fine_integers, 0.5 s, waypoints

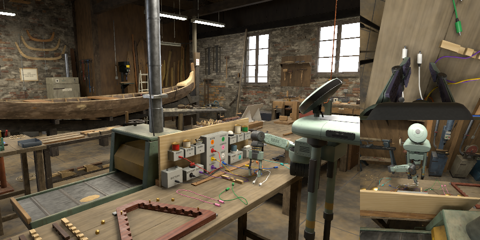R 508 24 61, -7 22 -97, 96 28 0, 45. Base. Camera -392 1554 698, 71 -68 -16, -70 -72 -2
50790,2355,6095,-17610,-23576,-2070,4490,0,0,0

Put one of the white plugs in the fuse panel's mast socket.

50565,2333,2354,-18106,-23318,-2099,2848,-1,0,0
